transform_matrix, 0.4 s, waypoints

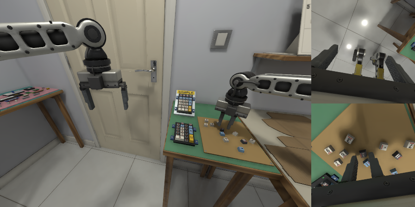R 503 -319 37, 0 0 -100, -60 -80 0, 26. L 447 164 172, 0 0 -100, 0 -100 0, 110. Base. Camera 131 0 355, 88 0 -48, 0 -100 0
right matrix: 0.800 -0.600 -0.002 0.503 -0.600 -0.800 0.003 -0.319 -0.004 -0.001 -1.000 0.037; gripper: 0.026
left matrix: 1.000 0.000 -0.001 0.447 0.000 -1.000 -0.001 0.164 -0.001 0.001 -1.000 0.172; gripper: 0.110
base: 0.000 0.000 0.000

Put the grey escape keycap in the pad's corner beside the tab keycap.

right matrix: 0.799 -0.602 0.001 0.503 -0.602 -0.799 0.001 -0.318 0.000 -0.002 -1.000 0.017
